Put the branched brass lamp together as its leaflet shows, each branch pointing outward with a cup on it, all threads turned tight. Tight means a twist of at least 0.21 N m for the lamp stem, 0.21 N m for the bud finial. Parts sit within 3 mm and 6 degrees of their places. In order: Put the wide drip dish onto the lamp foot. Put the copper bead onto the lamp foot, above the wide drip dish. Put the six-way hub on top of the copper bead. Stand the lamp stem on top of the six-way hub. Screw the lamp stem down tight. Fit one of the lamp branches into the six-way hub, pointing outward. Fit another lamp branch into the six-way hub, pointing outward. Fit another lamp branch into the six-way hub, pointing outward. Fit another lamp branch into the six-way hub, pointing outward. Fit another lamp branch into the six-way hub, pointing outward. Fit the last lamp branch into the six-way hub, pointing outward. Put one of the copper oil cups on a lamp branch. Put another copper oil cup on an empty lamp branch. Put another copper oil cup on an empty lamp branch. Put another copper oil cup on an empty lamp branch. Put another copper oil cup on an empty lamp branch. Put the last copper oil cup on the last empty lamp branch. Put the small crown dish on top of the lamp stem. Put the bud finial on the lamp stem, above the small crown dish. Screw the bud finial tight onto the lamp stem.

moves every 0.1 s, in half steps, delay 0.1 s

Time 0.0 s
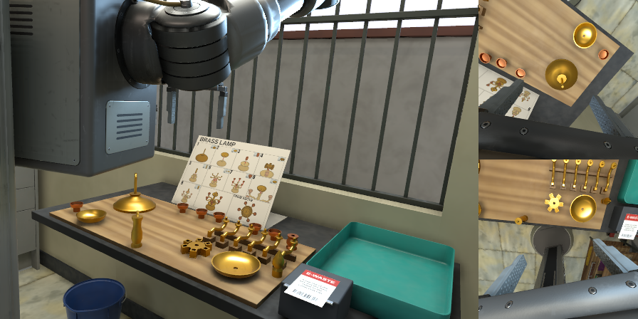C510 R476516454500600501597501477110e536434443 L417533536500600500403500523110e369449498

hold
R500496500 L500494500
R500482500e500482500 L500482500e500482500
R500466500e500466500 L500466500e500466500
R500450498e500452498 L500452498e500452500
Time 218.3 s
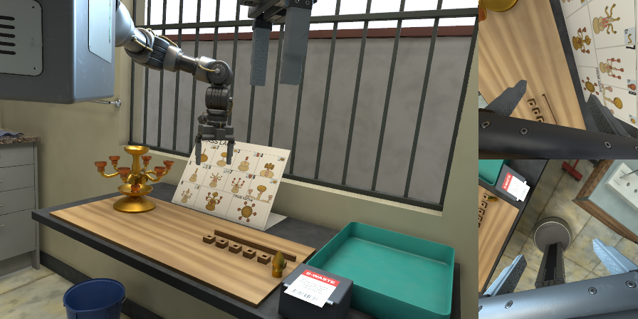C510 R511493359500600501523500403110e529411301 L485555533500600500593500538100e426468539

L584524433500596500500e598500480
L581524428500598500500
L578524423500598500500
L573524420500596498500
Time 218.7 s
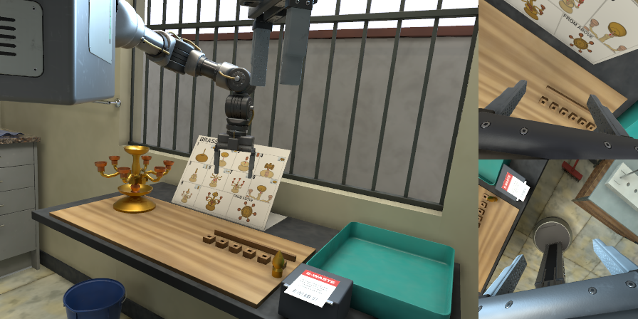C510 R511493359500600500523500403110e529411301 L502560520500600500596500471100e446469535

L568526417500598498500
L563524416500596500500
L563524412500596500500
L558524409500596500500e580504447
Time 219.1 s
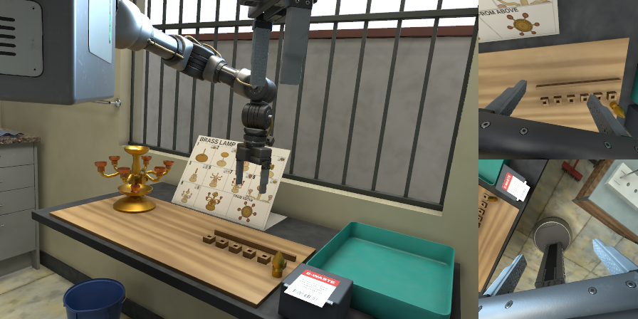C510 R511493359500600500523500403110e529411301 L516565503499600500557500418100e463473527

L554526404500598498500
L548524403500598498500
L543526401500598500500
L539526400500598500500
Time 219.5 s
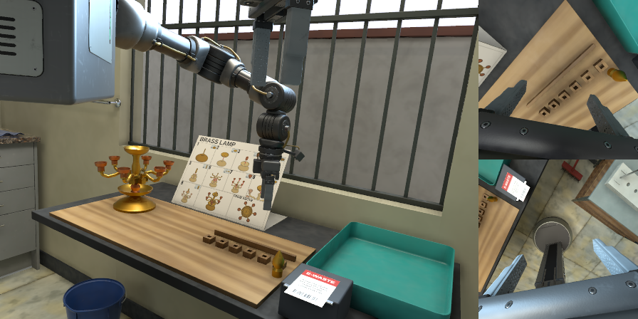C510 R511493359500600501523500403110e529411301 L526571484500600500492500400100e479475515

L532526399500596500500
L526526399500592498500
L518528399500588500500
L512530406500576500500
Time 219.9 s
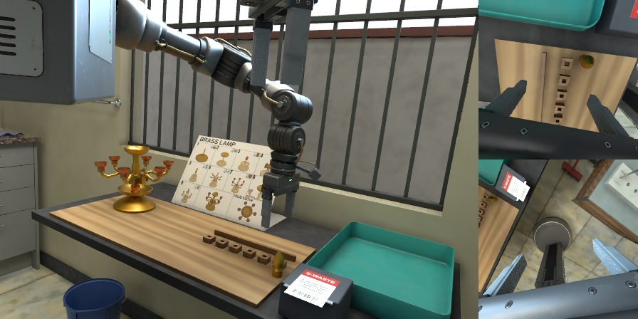C510 R511493359500600501523500403110e529411301 L532576463500600500432500426100e492477501

L505530420500556500500
L500528442498534499500
L498524466498516500500
L496518484500506500500
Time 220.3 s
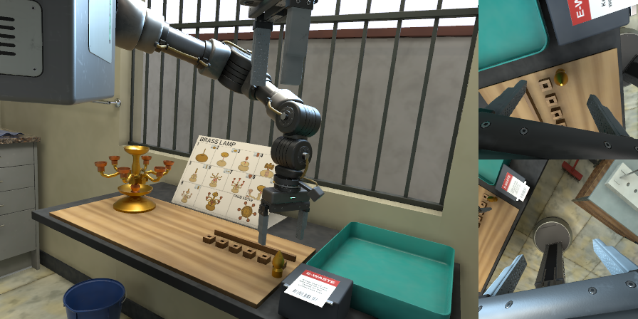C510 R511493359500600501523501403110e529411301 L533582449500600500411500455100e499480488

hold
L500502498
hold
hold
L500530500500500500460
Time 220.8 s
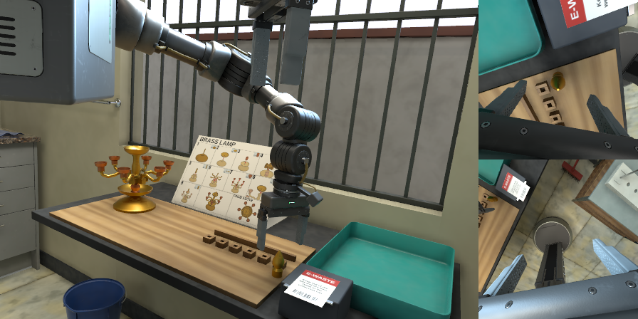C510 R511493359500600501523500403110e529411301 L533584447500600500410500456100e500482486

L499560502500498498460
L497570503500498498460
L500558502500500498462
L500540500
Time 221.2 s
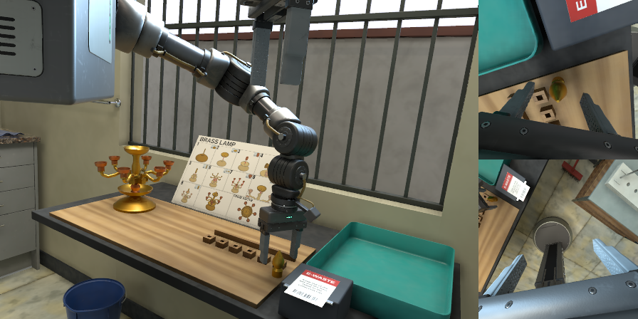C510 R511493359500600501523500403110e529411301 L533594448500600500411500455069e499488484

L500526498
L500510500500500500500
hold
hold
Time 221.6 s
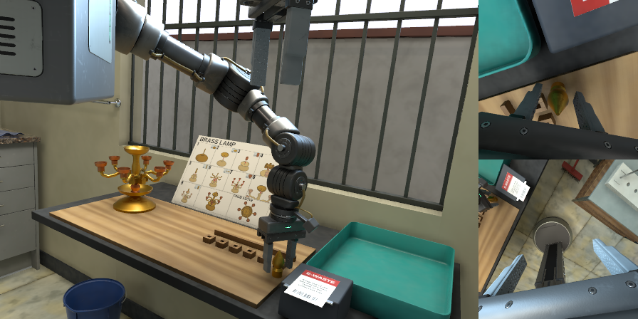C510 R511493359500600501523501403110e529411301 L533599448500600500410500456052e498492481

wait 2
L500500500500500500460
L500500500500500500460
L500500500500500500460
L500500500500500500460
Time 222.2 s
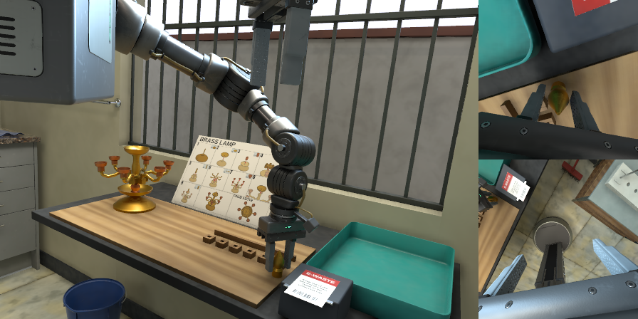C510 R511493359500600501523500403110e529411301 L533599448500600500410500456034e498492481

hold
hold
L500492500
L500476500
L497460513500492500500
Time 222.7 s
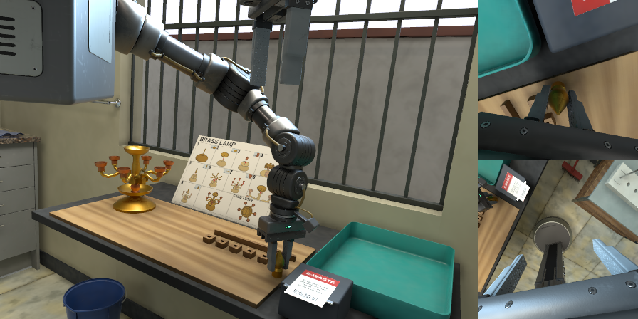C510 R511493359500600501523500403110e529411301 L533599448500600500410500456029e498492481

L492452533500480500500
L483452556500460500500
L473454575500438500500
L467456582500420500500
